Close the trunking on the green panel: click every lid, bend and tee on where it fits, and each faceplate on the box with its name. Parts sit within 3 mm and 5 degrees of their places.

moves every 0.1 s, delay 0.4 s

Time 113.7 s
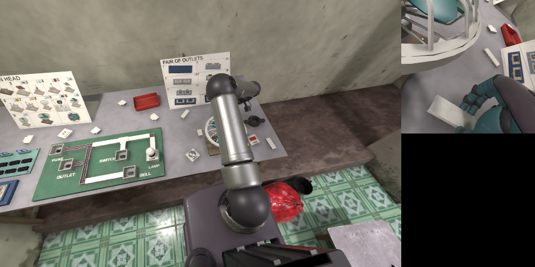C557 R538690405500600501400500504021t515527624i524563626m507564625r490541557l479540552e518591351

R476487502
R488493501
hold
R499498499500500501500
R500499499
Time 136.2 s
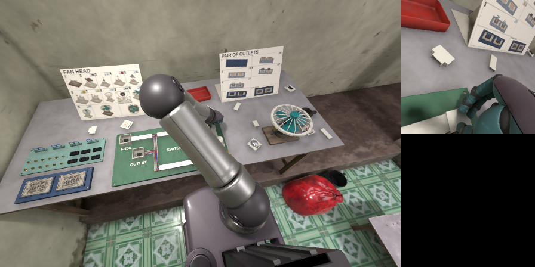C557 R519689389500600500553500585010t515534624i524559626m506560626r490540566l478539560e481568317

R501502499t500507498i499495498m500496498l501500499
R501504499t502519492i497490496m499490495r500500498l501500498
R501508499t503523490i496489495m499488494r500500497l501500497
R501510500t502519492i497491496m499490495r500500497
R501514499r500500497l501500497
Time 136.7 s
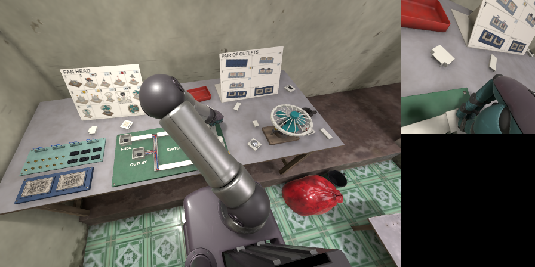C557 R519689389500600500553500585000t515541625i524551626m506552626r490540566l478539560e481568317

R501518499t503526487i497487494m497489493r500500497
R501519499t504532482i496485492m496486491r500500497l500500498
R501520499t505537477i493483491m497483489r500501497l500500498
Rt508543469i491480488m498480485
Rt509544465i493478486m497478483r500501498l500501498
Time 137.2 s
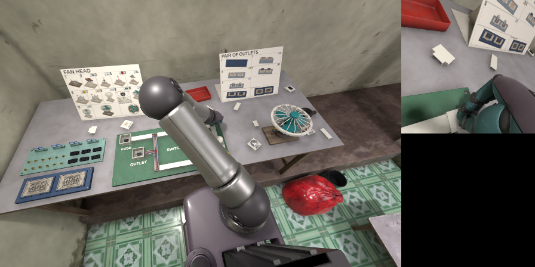C557 R519691390500600501553499585000t516543624i523549625m508549624r490540563l479539556e480570318

Rt508540471i493482489m498480486r500501498
Rt507538473i494483490m498481487
Rt507535476i495485491m498483488l500501499
Rt506534478i495486492m499484489r499501499
R503515496t506530481i496488493m499485491
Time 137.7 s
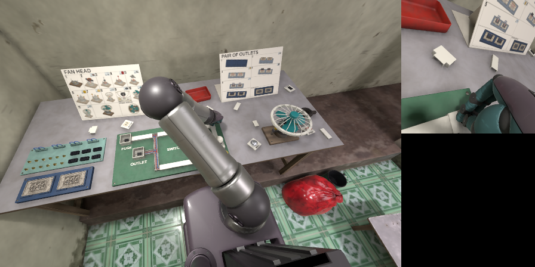C557 R518691391499600502553499585000t515548622i523545623m506547623r490541559l479540553e480571319

R503509496t505527484i496489494m499487492
R503503495t505523487i497492496m500490494
R503497495t503508496i500502500m500500498r500499504l501499503
R503489496t501488502i502513502m501512501l500499503
R504481497t501481503i502515501m501516502r500498508l501498506
R511474494500501500500t501481503i501513501r500499505
R527471486500503500500t500476502i500521501m501519502r500500505l501499504
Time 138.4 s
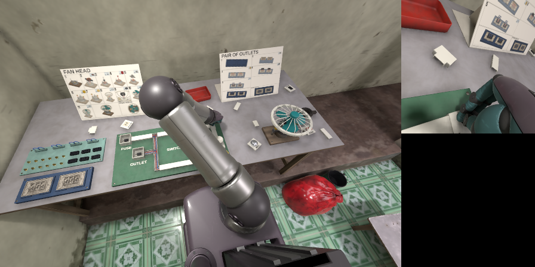C557 R518691390499600501553499585000t514548622i522546624m505548623r490542557l478541552e480570318

R545475478500505500500t500472500i499528500m501526500r500500502l500500502
R561483471500507500500t500476500i499524500m501523500
R570492466500509500500
R574497463500509500500
R575499462500510500500e523498518
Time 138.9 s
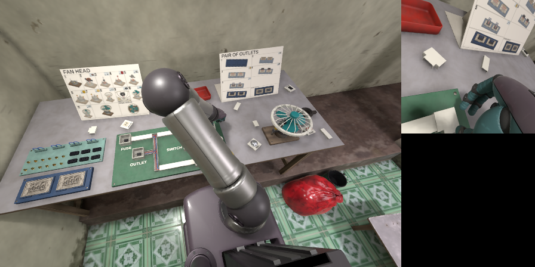C557 R523683387500600500555500584031t515524625i525570626m506570626r490540566l479539559e485563314

R576500462500510500500e527500521
R574501463499510500500e530502524
R571501464499509500500e534503525
R561501469500507500500e532503523
R547500476500505500500
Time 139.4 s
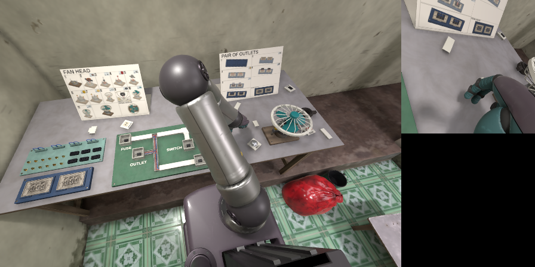C557 R551680374500600501564500576070t515504624i524589626m506589626r490540566l479539560e494557317

R531500484500504500500
R517500491
hold
hold
hold
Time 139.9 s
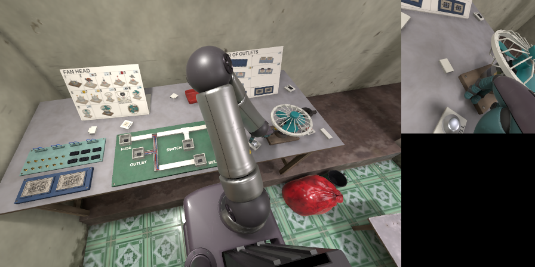C557 R576680362500600500572500569070t515504624i524589626m506589626r490540566l479539560e507558326

hold
R499507500
R498515500
R497527501
R497535501500500499500
R498536500
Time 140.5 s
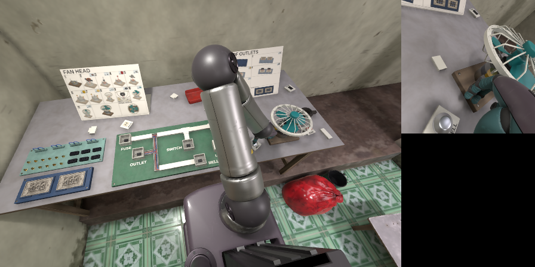C557 R579680360500600500573500568070t515504624i524589626m506589626r490540566l479539560e510558328

R500532499t500506500i500496500m500495500e486543525
R501524499501500500500
R501517499t500506500i500496500m500495500
R500510499t500505500i500496500m500495500
Rt500505500i500496500m500495500
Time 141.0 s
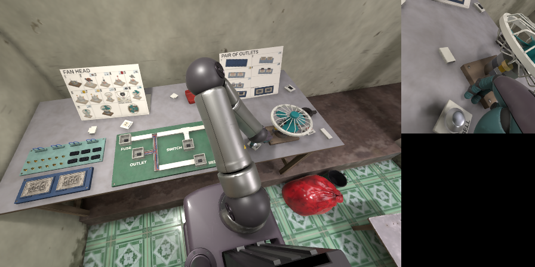C557 R578692361501600500573500568070t515504624i524589626m506589626r490540566l479539560e505570336

Ri500496500m500495500
Rt500499500i500495500m500500499
Rt500504500i500499500m500497499
Rt501513499i500496500m500494499r500500498l500500498
Rt501522497i499492499m500490498r500500497l501500497
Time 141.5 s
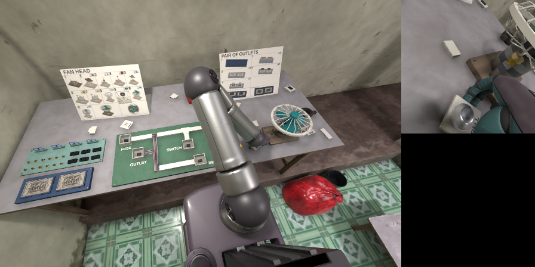C557 R578697361501600500573499568055t515512624i524582626m506582626r490540566l479539560e503580341

Rt501523497i499490499m500489498
Rt501523496i499489498m499488497r500500497l501501497
Ri499489499m499487498r500500497
R501495499t501520497i499490499m499489498l501500498
R501486499t501518497i500492499m500490498r500500497l500500498
R496472497500501500500t501516498m500491498l500500498
R487456495500503499500i500493499r500501497l500500498
R475445491500506498500t501515499m500492499l500501498
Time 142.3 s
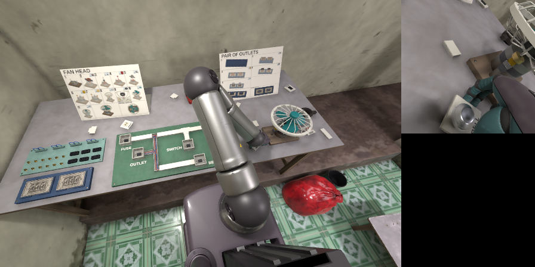C557 R578698361501600500573499568052t515513624i523581625m506581625r490540562l479540555e502580341

R465438487500509497500r500501498
R456440483499511497500t501514499i499494500r500501498
R450445481499511497500t501514498l500501499
R445453479499512497500r500501499e477467404
R440462478499512497500r500502499e482477410
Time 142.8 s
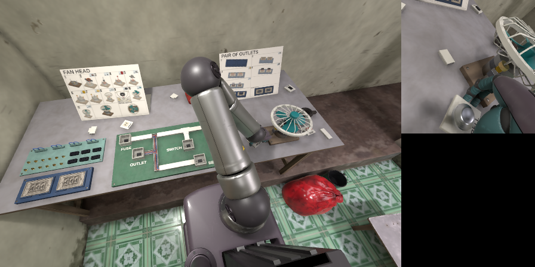C557 R574685360502600500575499566053t515513624i524581625m506581625r490541558l479540552e501565330

R436471477499513496500e486487420
R431483475498513496500
R427495474498514496500
R425507474498514496500
R427519474498513496500
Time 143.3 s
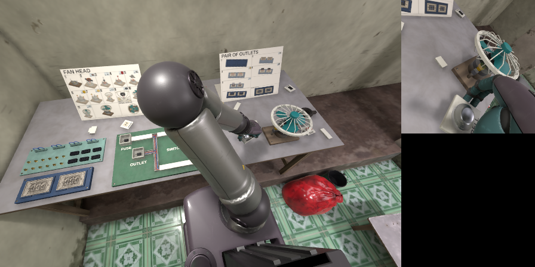C557 R555664353506600499584495554053t515513624i523581625m506581626r490542556l478542551e491547293

R430532476498513496500
R435541477498512497500
R442547479498511497500
R453548483498509498500
R468542488498506499500
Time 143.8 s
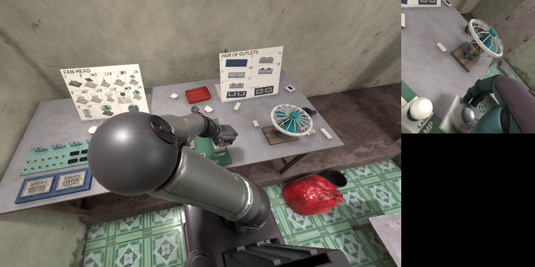C557 R526662343512599496593491537053t516513624i523581625m506581626r490543556l478542551e482550272

R483533493t500513499m500493499
hold
hold
hold
hold
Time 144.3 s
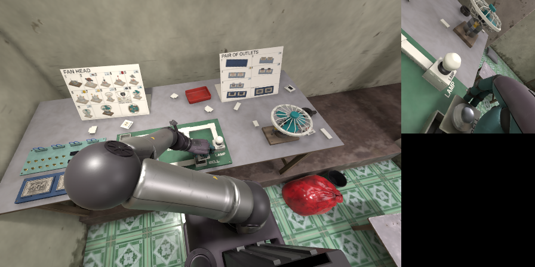C557 R504679335516598492596487524053t516513624i523581625m506581626r490543556l478542551e466565271

hold
R501504501500501500500t500516497i500493499m500492498
R501508501t500522496i500490499m500489497
R501509501t500523496m500488497
R501507501t501524496i499489499
R500504500500500501500
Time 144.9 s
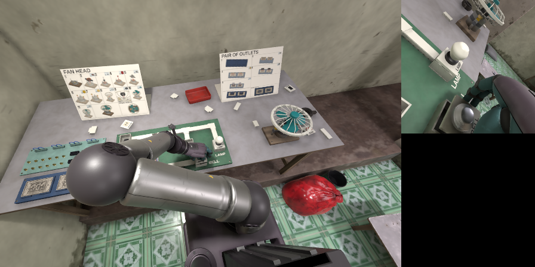C557 R502683334515598491597487523053t515513625i523581625m506581626r490543556l478542551e464568273

R499502500
R498501501
R497500502501500502500
R499501501504500505500
R501502500506500509500
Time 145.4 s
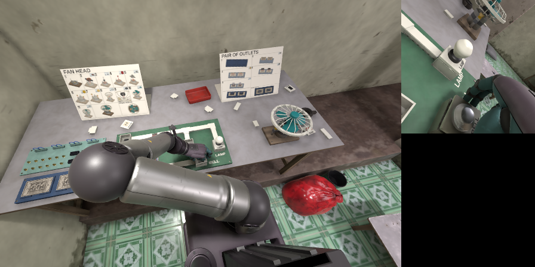C557 R502686335515598490597487522052t514513624i524581625m507581625r490543556l478542551e462571275

R503503498507500511500
R504503498507500511500
R503503498506500508500t503522496m499487497
hold
R502502499
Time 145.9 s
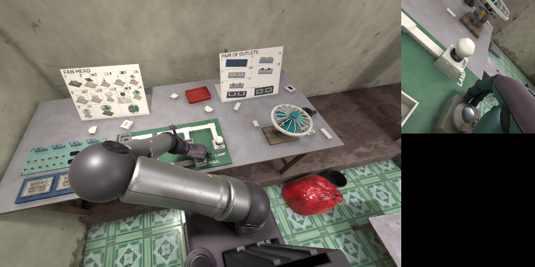C557 R501687335510599493597491521052t514514624i523581625m507581625r490543556l478542551e463569274

hold
hold
hold
R501503499t504537490i499481497m500481495r499500501
R501505499t507554478i498472493m499472491l501500501
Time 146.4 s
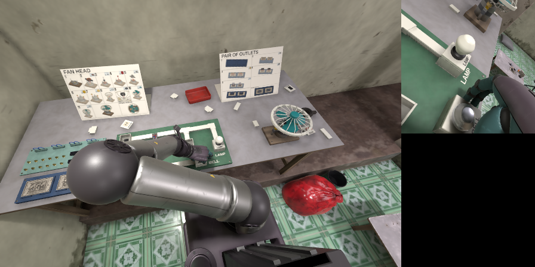C557 R502688335501600500598499521052t515514624i523581625m506581625r490543556l478542551e465566273

R501509500t507556475i498470492m499470490
R501513500t507556474i497469492
R501516500m499470489r500500499l500500499
R501519500
R501519499
R500515499
R500508499
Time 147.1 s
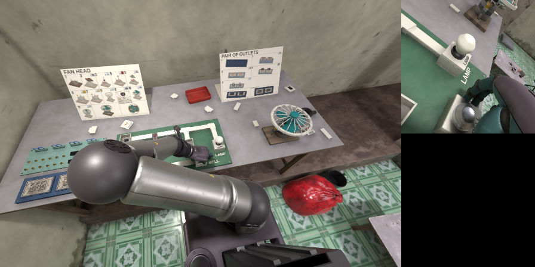C557 R502689335501600500598499521051t515514624i524580625m506580625r489543557l479542552e464567274

R499502499
R500497499
R500494499
R500494499
hold
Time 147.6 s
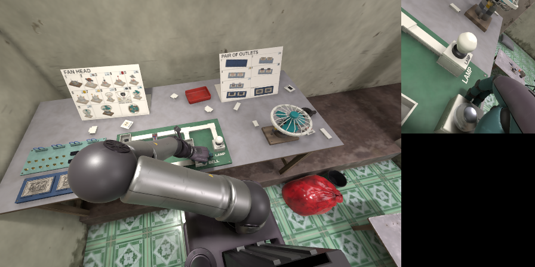C557 R502690335501600501598499521050t515513624i523579625m505579623r490543556l478542551e463568275

hold
R501496499500500501500
hold
hold
hold
R500497499t502532493i499484498m500484497
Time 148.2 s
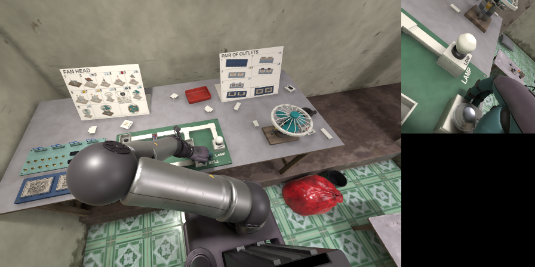C557 R502689334501600500598499521051t515514624i523580625m505580624r490543556l478542551e464567273

R500499499t499500500i500499500m500499500
Rt500498500i500502500m500502500
Rt500496500i500504500m500503500
R501499500t500488499i500510500m500509500r500499502l500499501
R501497500i500514500m500514500r500500504l501497503
R502488500t500494500i501508500m501511500r500499504l501498505
R505476500t500508501i501493500m501492500r500498508l501499508
R517461503t500514501i501488500m501488500
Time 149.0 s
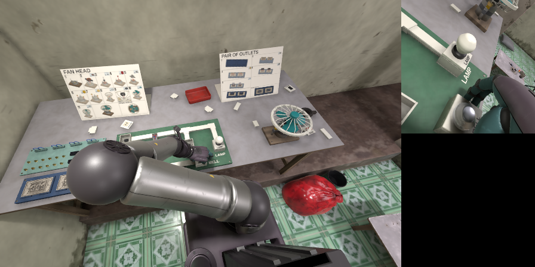C557 R502689334500600500598500521058t515510624i523584625m505584625r490543556l478542551e465567273

R532450506t500513500i500489500m500488500e536462492
R548445510500499500500t500510500i500489500m500488500e544458496
R559445512t500499500i500499500m500499500
R565446514t500507499i500496499m500496499r500500499l500500499
R568447514t500503500i500495500m500496500r500500501l501500500
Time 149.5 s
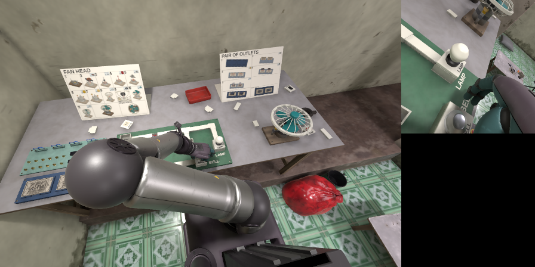C557 R504680335500600500598500521058t515511625i524585625m506584625r490540565l479539559e469562271

R569448515500499499500i500495500m500496500
R571449514t500499500i500499500m500499500r500500501
R572452515500499499500t501509499i499497500m500497500r500500499l500500499
R575456516t500499500i500499500m500500501r500500499l499500500e547481500
R578462517501499499500t500507499i500495499m500496499r500500499l500500499e545485506
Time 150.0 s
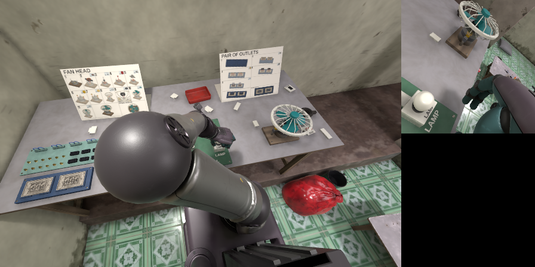C557 R528658341499600500597501522041t515519624i524576625m506576625r490540566l479539559e488546270

R580469517t499497500i501500500m500499500r500500501l500500501e544488512
R574478516501499499500l501500500
R566486514500499499500i500502501m500501501e526495521
R559491513e508500529
R557495513500499499500t500499501e493505539
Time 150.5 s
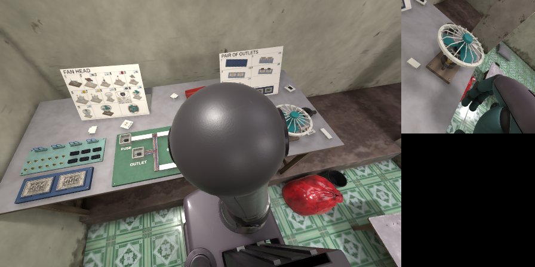C557 R556640348499600500597501524034t515523624i524572625m506573625r490540565l478539559e508536270

R557497513501499499500e489508547
R560499513e496510551
R562500513501499499500
R566500514
R570501515500499500500
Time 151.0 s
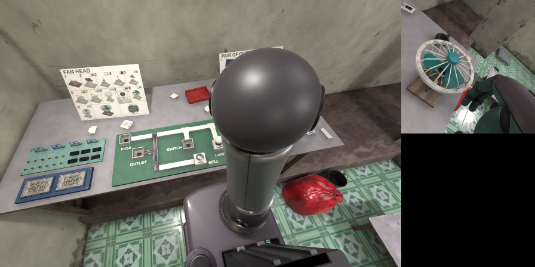C557 R582635354500600499597501525038t515520624i524574626m506573625r490540566l479539560e518534280

R574503515500499500500
R579507516
R582513516501499500500
R582521516
R580530515501499499500
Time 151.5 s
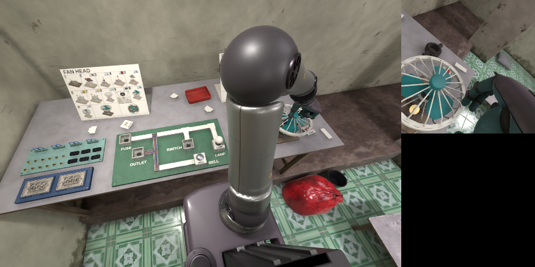C557 R607635360500600499596500527038t515520625i524574626m506573626r490540566l479539560e522538299

R576539514
R573546514501499499500
R570550514
R568552513501499500500
R567553513
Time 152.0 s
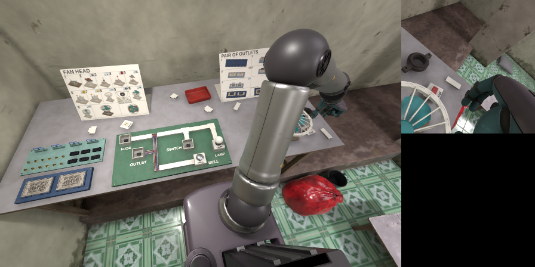C557 R639643368500600499596500528038t515520625i524574626m506573626r490540566l479539559e544546317

R566552513
R564551513
R556546512501499499500
R544537509
R530525506
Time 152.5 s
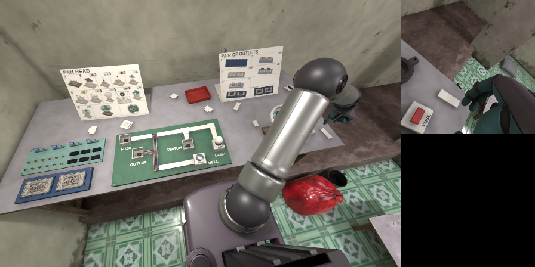C557 R667663374499600499595501530038t515520625i524574626m506573626r490540566l479539559e571565328

R516513503
hold
hold
hold
hold
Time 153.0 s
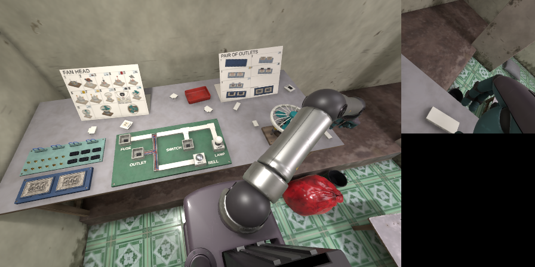C557 R687679379500600500595500531038t515520625i524574626m506573626r490540566l479539559e589589330

hold
hold
R498498499
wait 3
R499507500
R499516501
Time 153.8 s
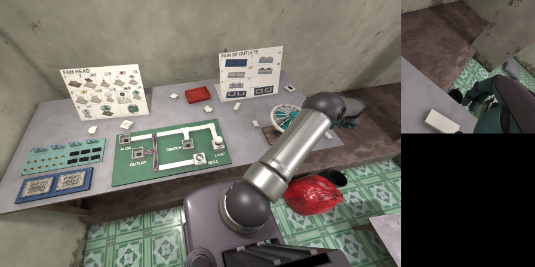C557 R688680379500600500595500531038t515520625i524574626m506573626r490540566l479539559e591592330

R499529502
R500537503500499500500
R500539502
R500535501t500506500i500494500m500495500
R499526500500500500500
R499517499t500506500i500494500m500494500
